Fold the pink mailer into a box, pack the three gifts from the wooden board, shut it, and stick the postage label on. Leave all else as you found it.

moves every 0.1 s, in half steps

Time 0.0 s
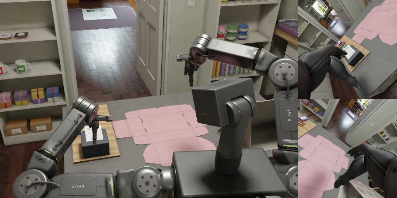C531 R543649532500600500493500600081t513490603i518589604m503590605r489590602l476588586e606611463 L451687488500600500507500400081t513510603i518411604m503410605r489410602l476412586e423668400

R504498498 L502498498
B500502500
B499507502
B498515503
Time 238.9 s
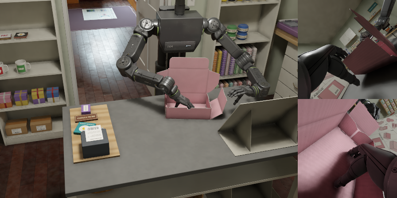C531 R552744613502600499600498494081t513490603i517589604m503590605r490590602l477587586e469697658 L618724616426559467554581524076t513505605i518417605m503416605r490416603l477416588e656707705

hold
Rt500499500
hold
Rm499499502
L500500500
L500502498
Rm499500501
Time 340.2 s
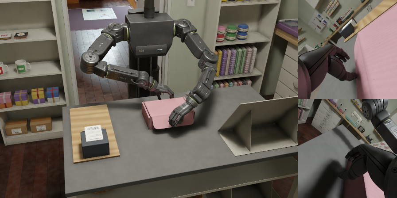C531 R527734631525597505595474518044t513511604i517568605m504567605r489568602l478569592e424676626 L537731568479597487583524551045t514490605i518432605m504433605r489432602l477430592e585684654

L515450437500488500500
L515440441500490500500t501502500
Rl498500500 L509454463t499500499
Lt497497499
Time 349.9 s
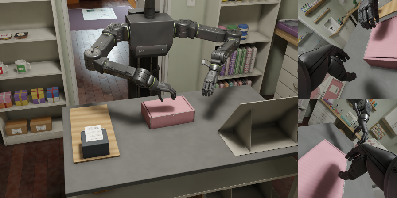C531 R524710594526597505595474519041t513512605i517566605m504566605r489566602l477568592e428669624 L578706603491598484544518588044t513489604i518433605m504433605r489432602l477430592e627665695

R387478469491532485500t500505500i500495500m500496500r500495500l500495500e391496547
R385488467486546479500t500504500i500496500m500496500r500496500l500496500e379500564
R385496469484552475500t499500500i501500500m500501500e384506574
R387500469484554473500t500506499i500497500m500499500e394506579
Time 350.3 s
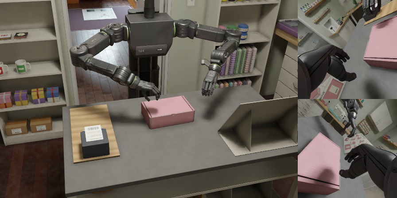C531 R505708588536593491593464499032t513517605i518561605m504561605r489561602l477563592e408669634 L577706603492598484544518588044t513489604i518433605m504433605r489432602l477430592e627665696

R389500469484552473500t500502500i500499500m500499500
R389502467486552473500t500506499i500497500
R389502467484554473500t501513497i500493499m500496500
R389504469484554475500t500501500i500499500m500500501
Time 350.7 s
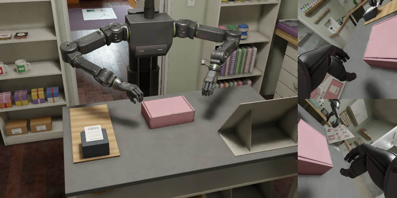C531 R486708582544584469582448475023t513523603i518558605m504560605r489560602l477562592e393670648 L577706603492598484544518588044t513489604i518433605m504433605r489432602l477430592e627665695

R393502469484554475500t500496501i500502500m500500501
R401502470486550475500
R407504471486546477500
R407506471486548479500
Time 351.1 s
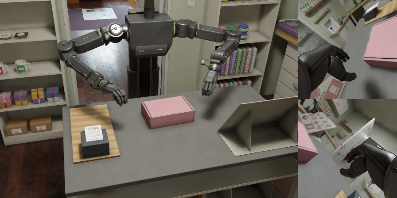C531 R468707576543574449563434458027t513520604i518559605m504560606r489560602l477562592e385675661 L577706603492598484544518588044t513489604i518433605m504433605r489432602l477430592e627665695

R401506470484550477500
R395504468484554475500e495564561
R391506467484556473500e502564554
R391510465484556473500e509560541
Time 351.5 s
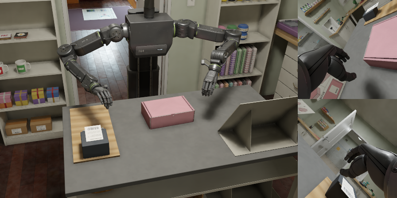C531 R451708569534563430538423449028t513520604i518560605m504560606r489560602l477562592e384685671 L577706603492598484544518588044t513489604i518433605m504433605r489432602l477430592e627665695

R395518462484554475500e519566531
R410536459486542479500e534580519
R438562457491526489500e549590506
R469568464498512494500e548576496
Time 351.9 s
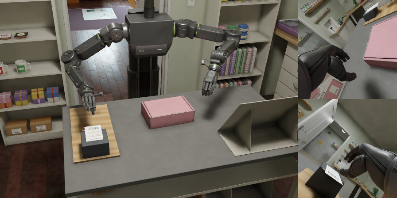C531 R434712562522553418515415449028t513520604i518560605m504560606r489560602l477562592e388697676 L577706603492598484544518588044t513489604i518433605m504433605r489432602l477430592e627665695

R490550479
hold
hold
R498500504
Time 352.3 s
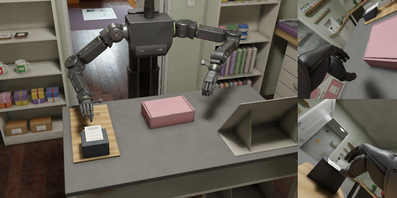C531 R433719559521553418513415449028t513520604i518560605m504560606r489560602l477562592e392703675 L577706603492598484544518588044t513489604i518433605m504433605r489432602l477430592e627665695

hold
hold
R504518504
R506534502498502502500
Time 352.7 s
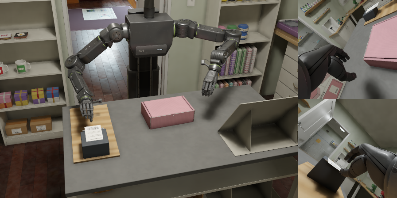C531 R433719559521553418513415448028t513520604i518560605m504560606r489560602l477562592e392703675 L577706603492598484544518588044t513489604i518433605m504433605r489432602l477430592e627665695

R509534489
R512522473
R511508467
R510502471
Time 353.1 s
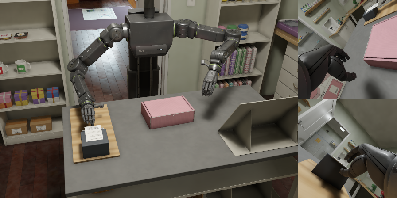C531 R435724555520553417513415449028t513520604i518560605m504560606r489560602l477562592e396707672 L577706603492598484544518588044t513489604i518433605m504433605r489432602l477430592e627665695

R506500475
R504498480
R503498488
hold
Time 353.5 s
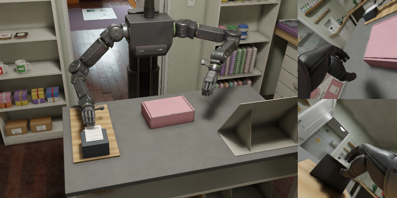C531 R436724551520553417513415449028t513520604i518560605m504560606r489560602l477562592e399707668 L577706603492598484544518588044t513489604i518433605m504433605r489432602l477430592e627665695

R500498500
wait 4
R502498502
hold
hold
hold
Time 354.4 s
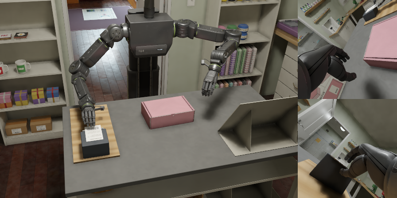C531 R436724551520553417513415449028t513520604i518560605m504560606r489560602l477562592e399708668 L577706603492598484544518588044t513489604i518433605m504433605r489432602l477430592e627665695

Rt500503500i500499500m500496499r500497500l500497500
Rt500505500i500496500m500494499r500494500l500495500
Rl500495500
Rt500504500i500496500m500495500r500494500l500495500
Rt500504500i500496500m500496500r500494500l500495500
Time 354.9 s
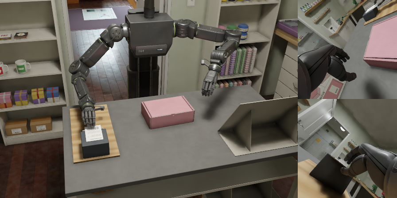C531 R436724551520553417513415449018t513524604i518556605m504554605r489554602l477557592e399708668 L577706603492598484544518588044t513489604i518433605m504433605r489432602l477430592e627665695

Rt500504500m500496500r500494500l500495500
Rt500504500i500496500m500496500r500494500l500495500
Rt500504500i500496500m500496500r500494500l500495500
Rt499504500i500496500m500496500r500494500l500495500
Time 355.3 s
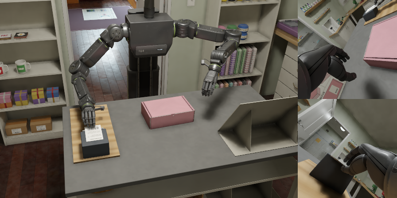C531 R436724551520553417513415449009t513529604i518551605m504549605r489547603l477550592e399708668 L577706603492598484544518588044t513489604i518433605m504433605r489432602l477430592e627665695

Rt499504500i500496500m500496500l500495500
Rt500504500i500496500m500496500l500495500
Ri500496500m500496500
Rt500500499i500496500m500498500
